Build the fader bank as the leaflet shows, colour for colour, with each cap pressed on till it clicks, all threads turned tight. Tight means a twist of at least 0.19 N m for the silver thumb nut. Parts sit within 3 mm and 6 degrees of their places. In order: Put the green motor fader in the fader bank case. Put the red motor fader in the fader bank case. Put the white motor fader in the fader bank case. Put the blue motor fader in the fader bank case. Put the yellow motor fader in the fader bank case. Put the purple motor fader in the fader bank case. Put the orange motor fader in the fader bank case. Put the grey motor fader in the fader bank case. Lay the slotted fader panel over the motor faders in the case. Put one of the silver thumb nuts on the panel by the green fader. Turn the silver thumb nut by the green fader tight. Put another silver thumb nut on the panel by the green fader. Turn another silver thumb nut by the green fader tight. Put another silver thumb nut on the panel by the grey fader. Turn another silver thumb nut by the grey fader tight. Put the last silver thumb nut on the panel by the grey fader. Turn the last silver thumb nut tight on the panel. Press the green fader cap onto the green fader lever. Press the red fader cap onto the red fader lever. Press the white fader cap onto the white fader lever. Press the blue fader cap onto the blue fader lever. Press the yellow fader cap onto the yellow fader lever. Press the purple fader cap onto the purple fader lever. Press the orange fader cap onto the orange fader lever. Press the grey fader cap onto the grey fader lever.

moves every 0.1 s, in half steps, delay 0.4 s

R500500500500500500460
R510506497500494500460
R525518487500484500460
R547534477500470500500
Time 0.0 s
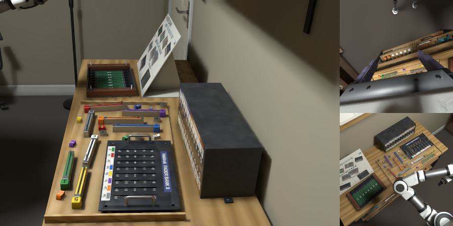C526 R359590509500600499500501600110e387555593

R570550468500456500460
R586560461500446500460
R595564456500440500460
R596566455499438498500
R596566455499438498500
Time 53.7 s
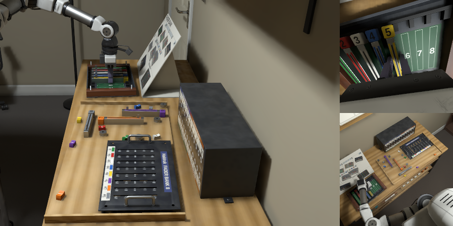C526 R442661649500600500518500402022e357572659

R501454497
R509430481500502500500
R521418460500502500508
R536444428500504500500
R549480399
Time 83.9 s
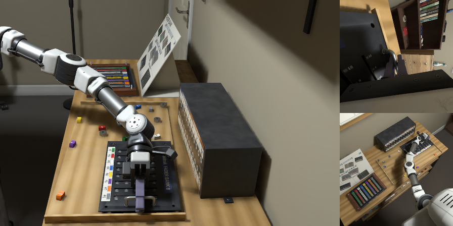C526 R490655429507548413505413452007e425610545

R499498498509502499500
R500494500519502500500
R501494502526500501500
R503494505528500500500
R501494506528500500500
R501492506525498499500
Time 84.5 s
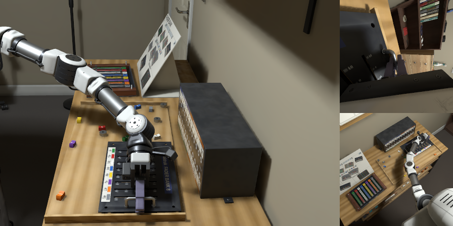C526 R490655429506552415504415448007e425607543

R500478504517500502500
R500464504510500501500
R499456503
R499460503507500500500
R498476504
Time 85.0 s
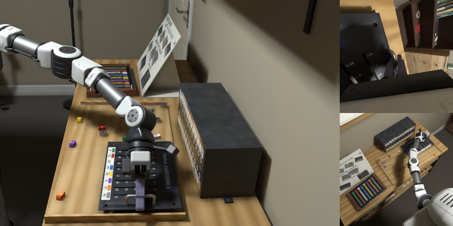C526 R490653430506568427505426432007e424599537

hold
hold
R499500503507500500500
R499498503
R499488505
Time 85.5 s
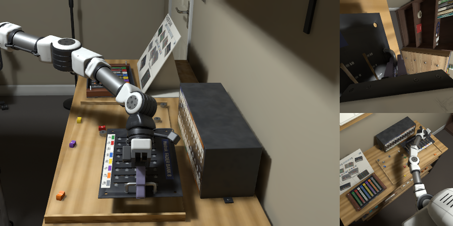C526 R490645430505569428506428431007e425594538

R495472512
R489468537
R479480570
R472496598506500503500
R467500613506500503500
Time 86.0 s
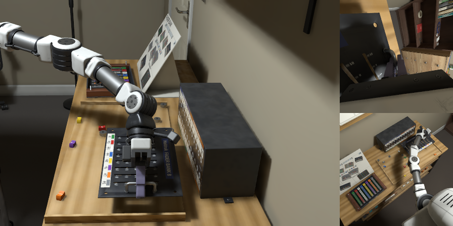C526 R490644430506570428506428431007e426592540

R463500619
R463498622
R463500622505500501500
R464500621
R464498621
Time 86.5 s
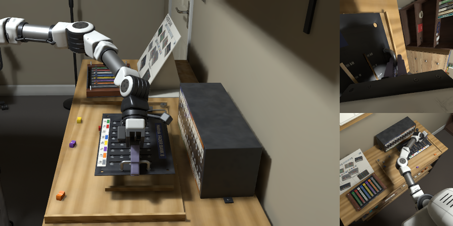C526 R484640452507570429507428431007e432584574

R464500621508500502500
R464500621
R467498622505500501500
R467498622
R467500622505500501500
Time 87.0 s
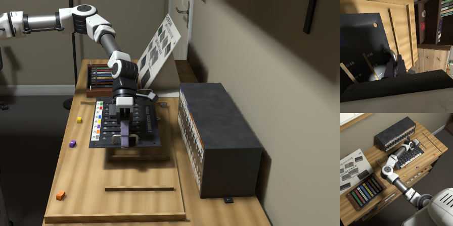C526 R474640485507570429508428431007e425579607

R469498621
R470498622505498501500
R473498623
R473498623
R473498623505500501500
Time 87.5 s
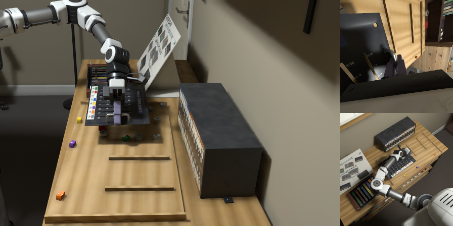C526 R465641518508570429509429430007e407579634

R475498624
R477498623505498501500
R477498623
R478498624
R480498623
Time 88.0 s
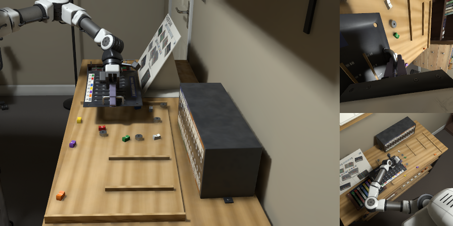C526 R458640551509571430510429430007e382583652

R481498625505498501500
R481498625
R483498624504498500500
R483498624
R483498624505498501500
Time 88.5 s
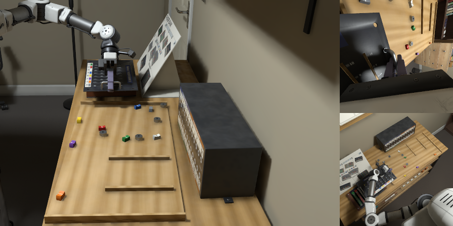C526 R451640584510571430511429430007e361586660

R483498624
R484498626507498500500
R484498626
R483504610505498501500
R490522569505498501500
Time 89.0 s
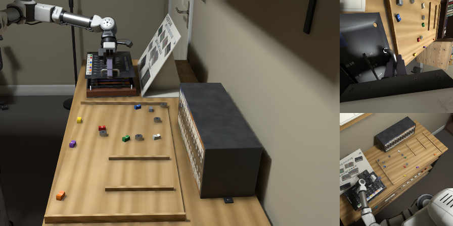C526 R446641617511570430512429431007e349589662

R498534524
R503526489
R506512475
R504502484
hold
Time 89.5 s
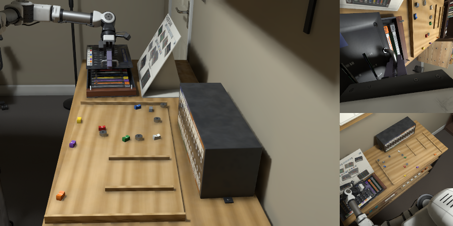C526 R442644643512571430513429431007e348592662

hold
hold
R503498485
R505500465506500503500
R510502446
R511502436506502503500
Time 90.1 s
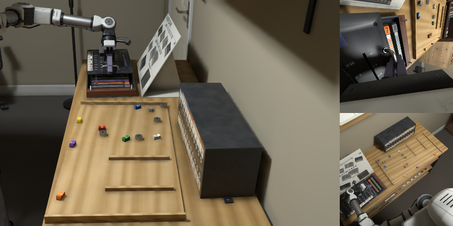C526 R443647639512571430513429431007e348593662

R508500442506502503500
R506500459
R503498482505500501500
hold
hold
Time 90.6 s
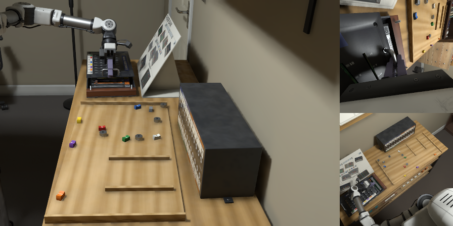C526 R446647626510571431514430430007e350592661

hold
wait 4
R502500487
R503502470
R506502459508500502500
R508502458
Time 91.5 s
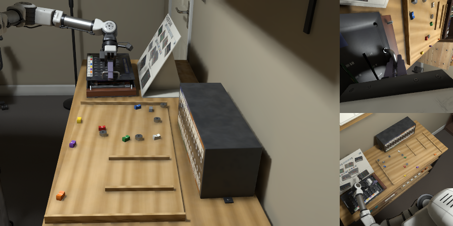C526 R446647622510571431514430430007e351592661

R508502463
R505502469
R503504482
R500506496
R499506503
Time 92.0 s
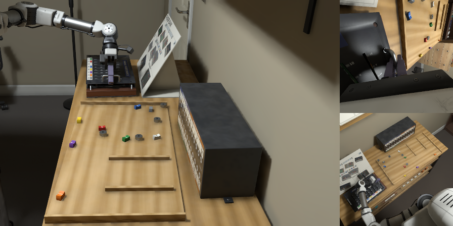C526 R448649612510572432514431429007e353592661

R499506503
R501506502
R501506502
R499502503504498500500
hold
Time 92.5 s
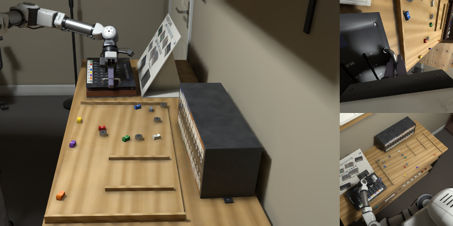C526 R448650609509572431515431429007e354593661

R500498500502498499500
R500500500
hold
hold
R498498501504502502500
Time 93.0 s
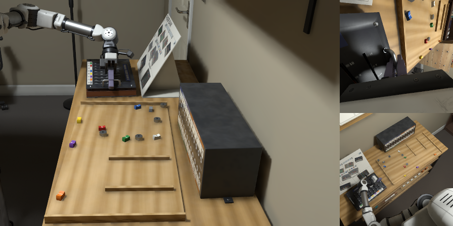C526 R448651610510571431514430430007e353594661

hold
R499500503504502500500
R499500503504502500500
hold
R501498502505500501500
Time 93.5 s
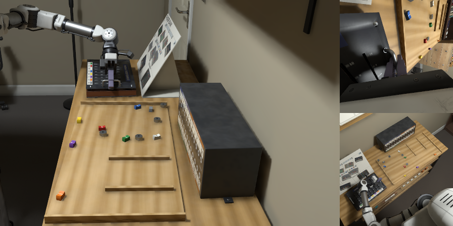C526 R448652609510570430514429431007e354595661

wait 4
R498498501505502501500
hold
R499498503505504501500
hold
R499498503506502499500
R498498501506500499500
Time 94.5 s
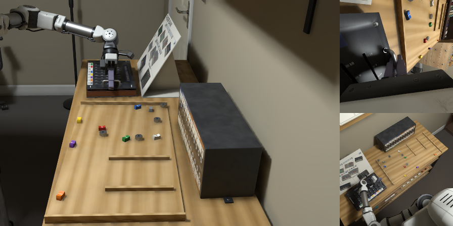C526 R448652610509570429514429431007e354595661

hold
R501498502505498501500
R501498502505496501500
R499498503505496501500
R499498503505496501500
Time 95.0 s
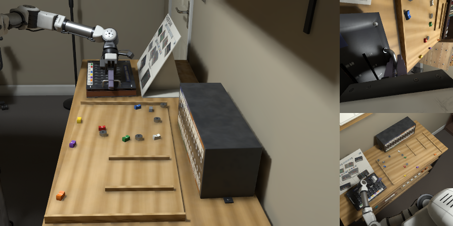C526 R448652610510570429513429431007e354595661

hold
R499498503505498501500
hold
R499498503505500501500
hold
R499498503
R500498500
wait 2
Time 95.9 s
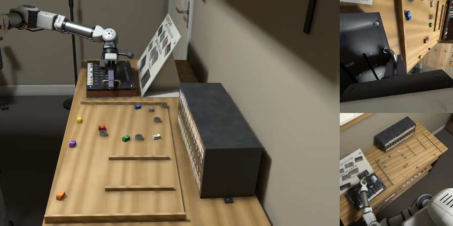C526 R448652610510570429514429431007e353595661

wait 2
R500502500502500496500
R500504500498500492500
R502504499491498493500
R501504497489498497500
R501504497489500497500
R501502497488500495500
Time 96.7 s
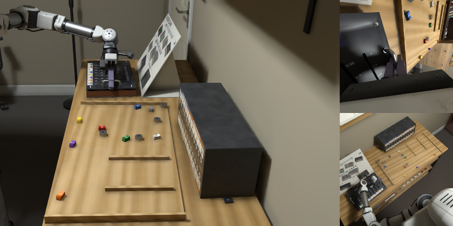C526 R448652609511569428512428432007e352597661

R499500498492500498500
hold
hold
R501498497486502496510
R501492497479500496507
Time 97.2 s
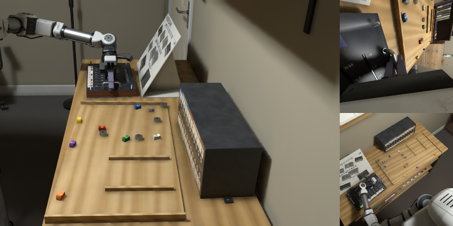C526 R449653609515559420511419442007e351604660

R501494497486500496500
hold
hold
R499496503
R497488515
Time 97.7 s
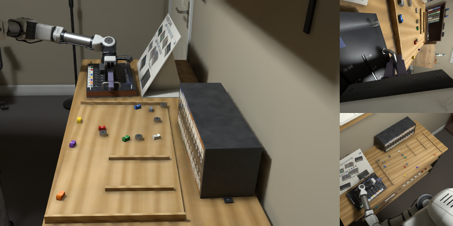C526 R449652609516550415510414451007e350609659

R496478533
R492472549
R491468547
R494454534502502499500
R503442517507504496523
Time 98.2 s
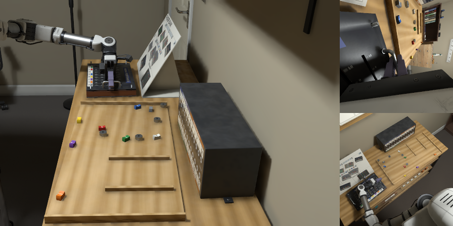C526 R448650612516550415509413451014e349608659

R525460483522516482500
R550486454538528466500
R563502442547536461500
R565508441548542463500
R567508444547546465500
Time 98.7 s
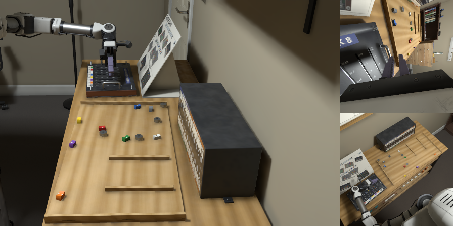C526 R449638618514555418501417444014e350600661

R570506449547548470500
R572506457547550473500
R574506461544552476500
R578504468544554481500
R581504473545556485500
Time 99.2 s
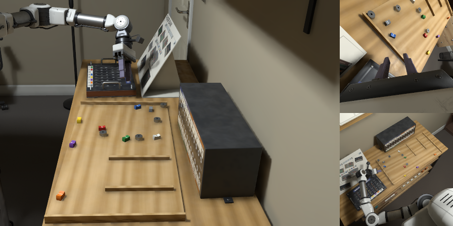C526 R467640602509582444450455426037e374589656

R584504476543558491500
R583504479544558495500
R573516482537552499500
R559532486529542502500
R533544492516524500500
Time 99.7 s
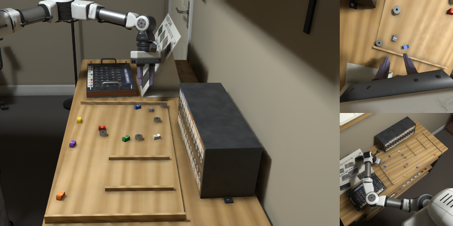C526 R489641594503598479412493454037e403579638

R509542499
R499526505
R498510501
hold
hold
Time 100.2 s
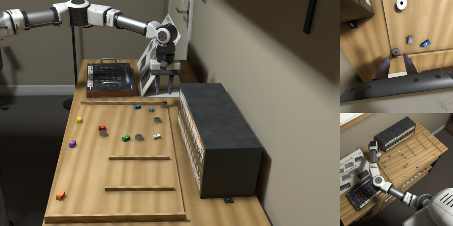C526 R502649590500600500401500483037e417580621

R501514502501500502500
R503526501
R502534499
R501532502
R500530500
